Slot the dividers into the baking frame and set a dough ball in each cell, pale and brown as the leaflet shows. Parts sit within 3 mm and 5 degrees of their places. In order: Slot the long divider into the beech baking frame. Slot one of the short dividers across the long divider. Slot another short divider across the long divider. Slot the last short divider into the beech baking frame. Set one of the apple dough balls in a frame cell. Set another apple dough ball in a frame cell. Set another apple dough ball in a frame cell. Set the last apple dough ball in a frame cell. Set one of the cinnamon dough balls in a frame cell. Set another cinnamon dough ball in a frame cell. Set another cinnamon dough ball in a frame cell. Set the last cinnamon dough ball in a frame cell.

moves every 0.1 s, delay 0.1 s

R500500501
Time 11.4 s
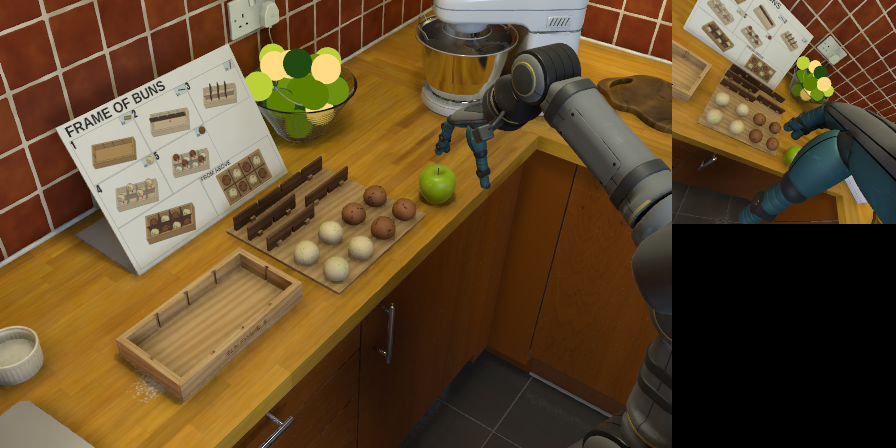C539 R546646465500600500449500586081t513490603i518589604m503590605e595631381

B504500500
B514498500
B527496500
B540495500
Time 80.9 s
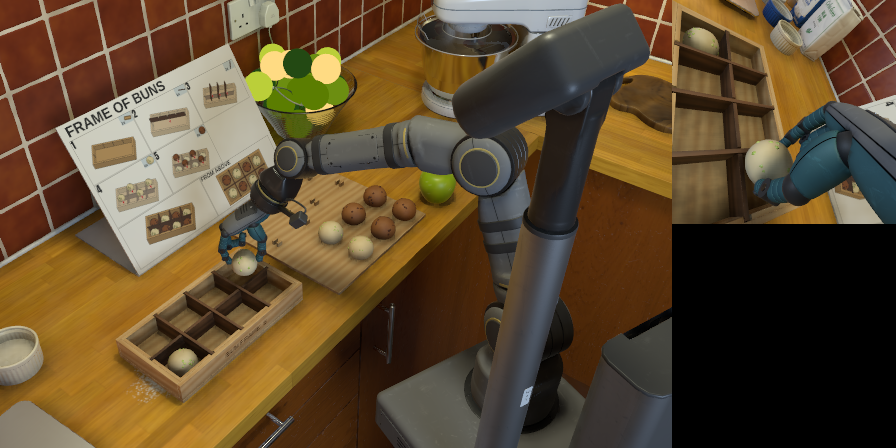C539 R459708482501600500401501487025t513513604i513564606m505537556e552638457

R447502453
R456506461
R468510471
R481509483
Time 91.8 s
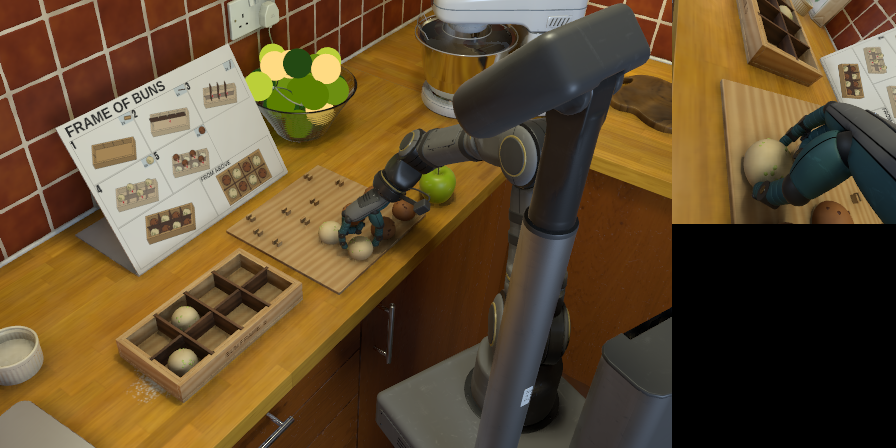C539 R512722509500600500401500488028t513511605i513568606m505537563e570635456

Rt500501500i500498500
Rt501504499i501496499m500500498
R501494501m500500497
R501485501t501506499i501495499
R496471497t500505500i500495500m500500497
R488459491m500500497
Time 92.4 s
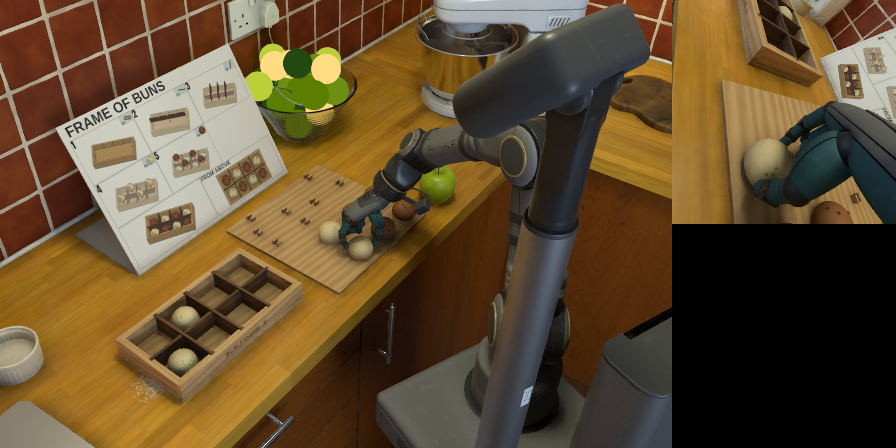C539 R512720509500600500401500488026t513512604i513565605m505537560e570635456

R475460479
R461471468t500505500i500495500m500500498
R451484458
R445493454
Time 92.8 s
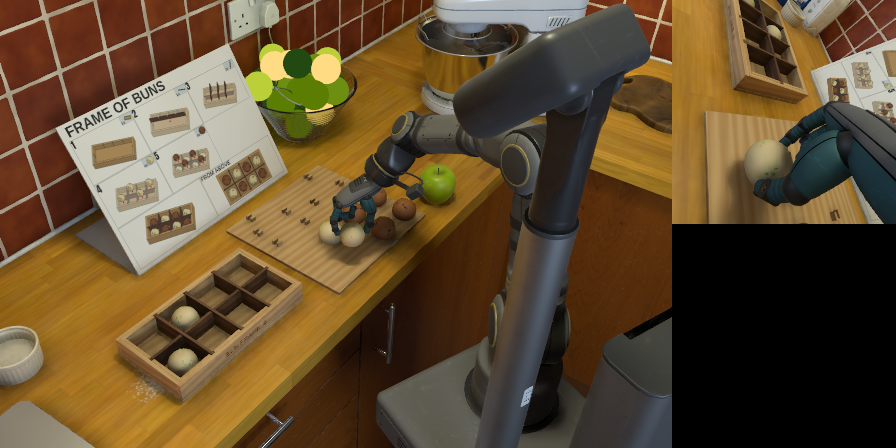C539 R506709504500600500401500488025t513513604i513565606m505537557e568633448

R443498452
R442499451
R441500451
R441499450
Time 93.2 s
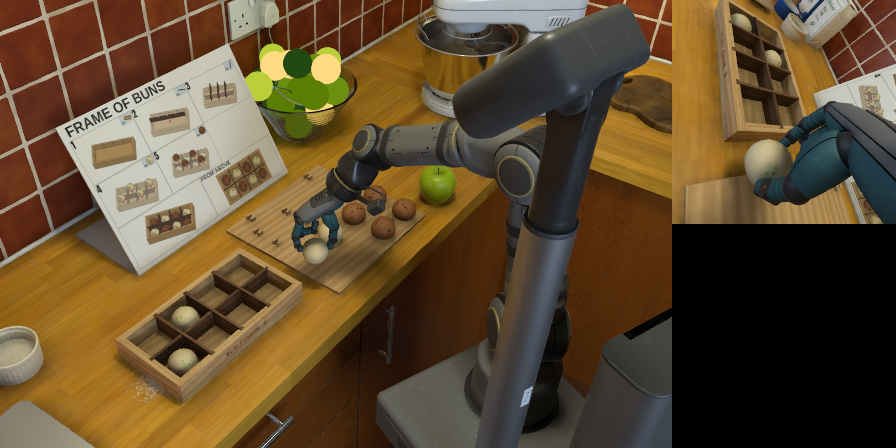C539 R489708490501600500401501488025t513513605i513564606m505537556e565632444

R442500451t500506499i501494499
R442500451
R449504457
R460509467
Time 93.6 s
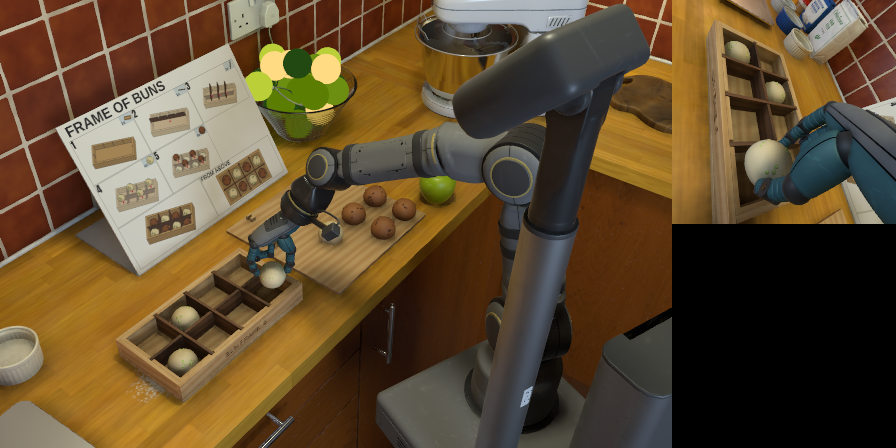C539 R471708475501600500401501488024t513514604i513564606m505537556e561633447

R474510478
hold
hold
hold
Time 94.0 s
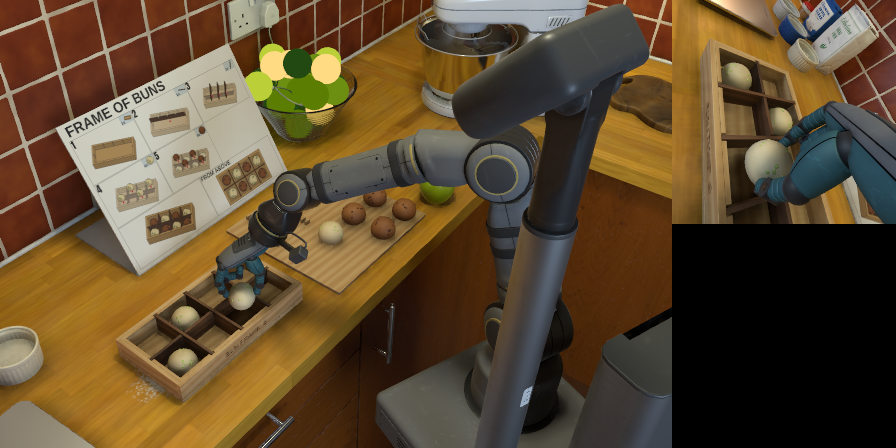C539 R461711466500600500401500488023t513514604i513564605m505537556e556635450

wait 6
R501499501
hold
hold
R502507501
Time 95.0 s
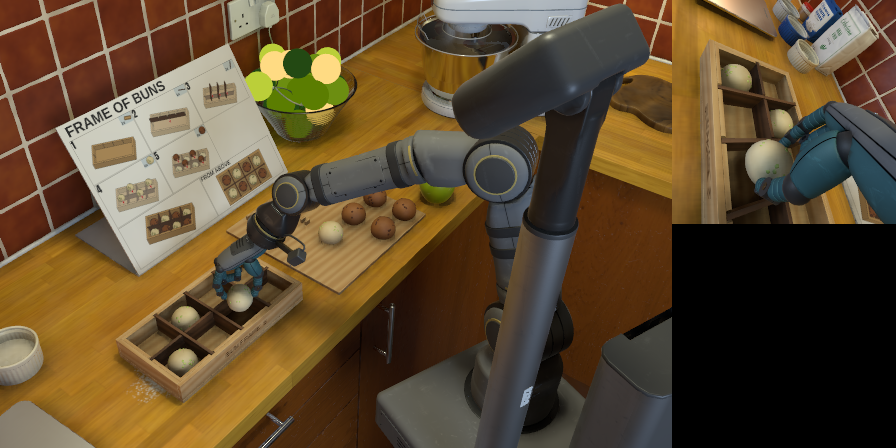C539 R461711465500600500401500488023t513514604i513563605m505537556e556635451

R502515502
R502523502
R501525502
R501523501
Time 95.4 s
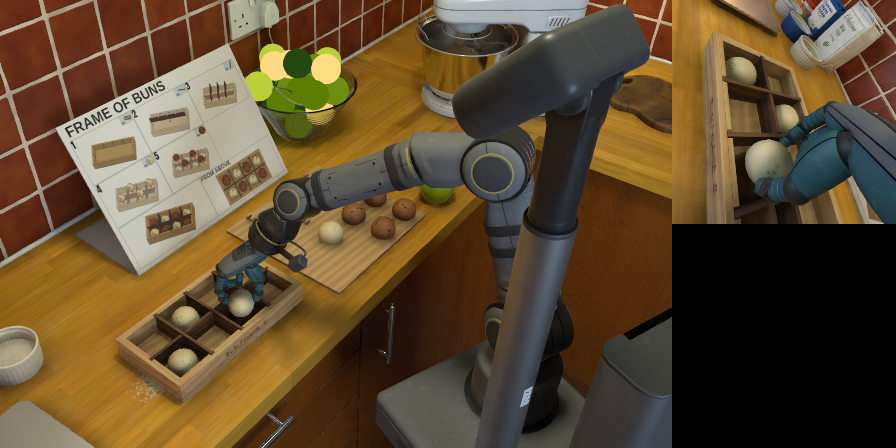C539 R461715466500600500401500488023t513514604i513563605m505537556e555636452

R501518500t501504500i500496500
R501512500501500500500t500501500i500499500
Rt500499500i500501500
Rt500499500i500501500
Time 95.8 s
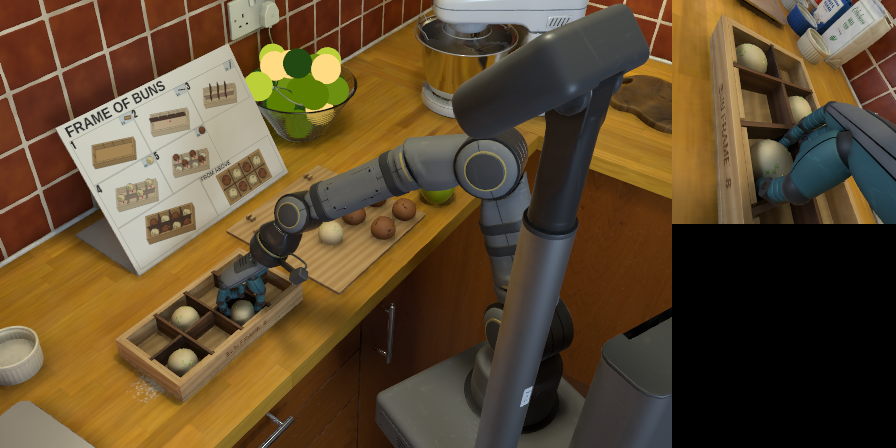C539 R461721466500600500401500488023t513514604i513564606m505537556e554637454

Rt500498500i500502500
Rt500497500i500503500
Rt500497500i500503500
hold
Rm500500502
Ri500501500m500500503
Rm500500503
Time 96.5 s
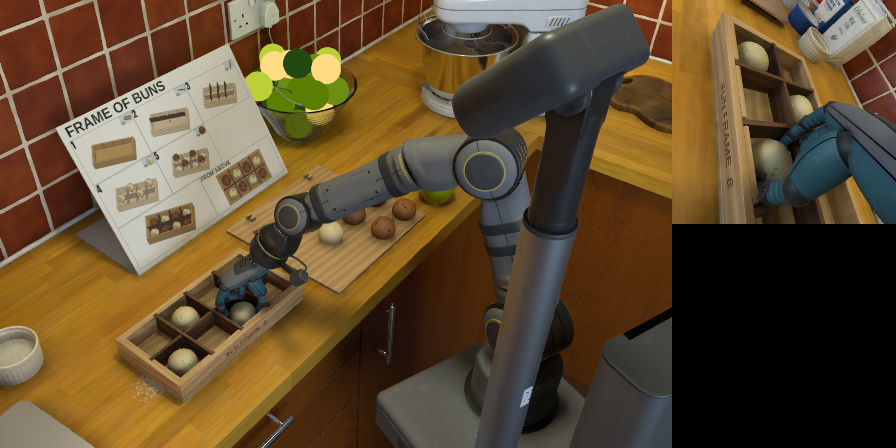C539 R461721466500600501401500488029t513511604i513568606m505537557e553637454

hold
hold
R501488501t500495500i500505500m500500501
R502475503m500500502
R509464513t500495500m500500502
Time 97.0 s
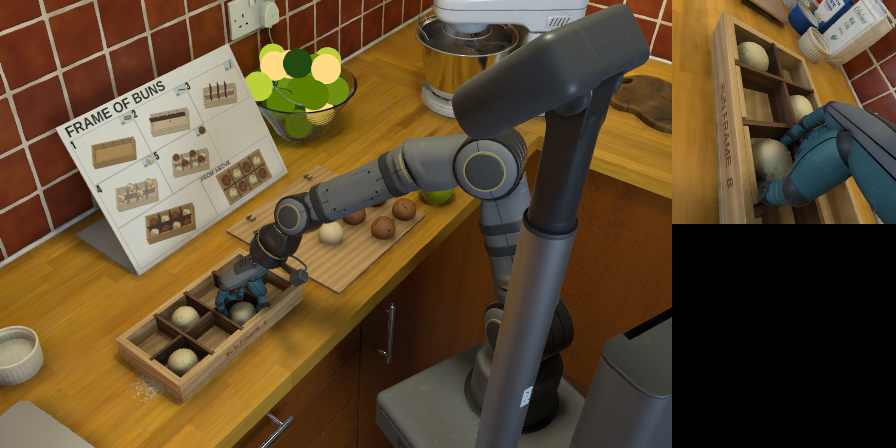C539 R461721466500600501401500488030t513510604i513569606m505537560e554637454

R518462526i500502500m500500502
R528471540
R535483551
R539492556
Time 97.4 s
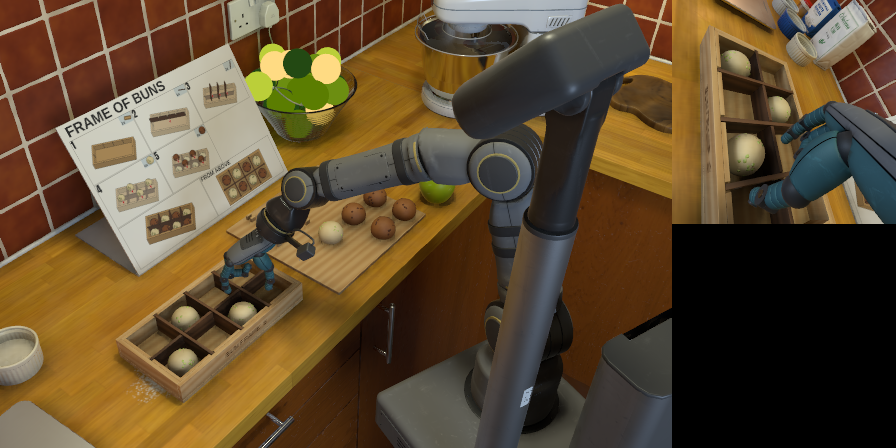C539 R465711471500600501401500488037t513505604i513573606m505537562e558634451

R541497559
R541499559
R542500560
R542500560
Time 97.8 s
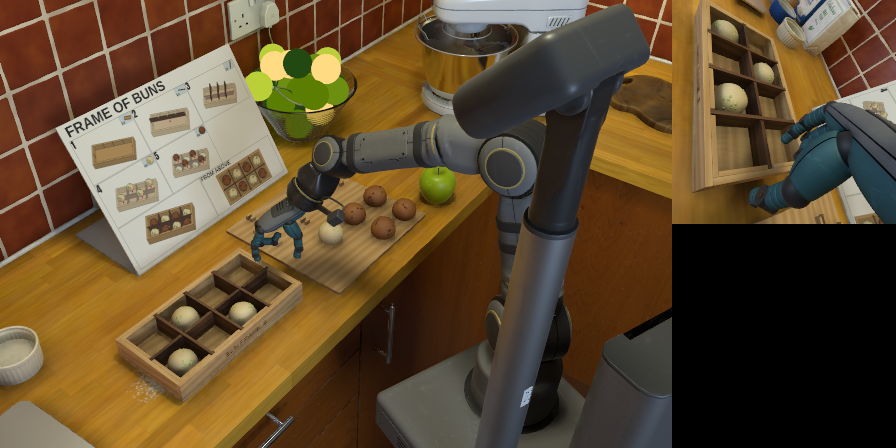C539 R477709489500600501401500487037t513505604i513573606m505537562e562634453

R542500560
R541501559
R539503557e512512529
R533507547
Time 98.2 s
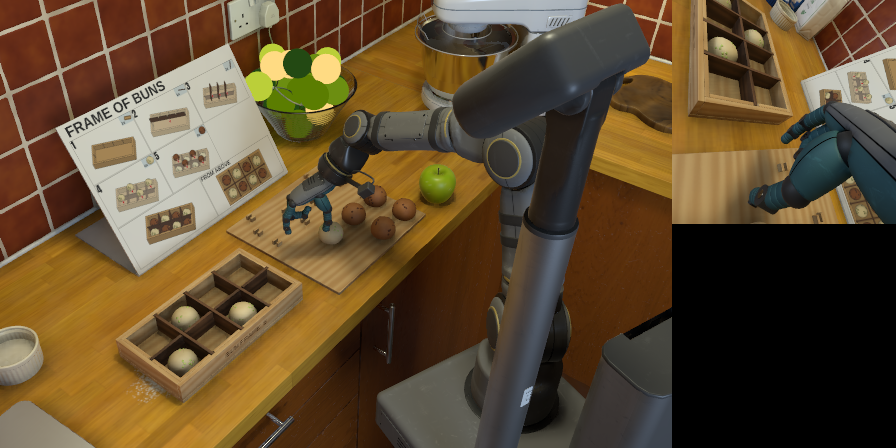C539 R488709505500600500401500487037t513505604i513573606m505537562e565636459

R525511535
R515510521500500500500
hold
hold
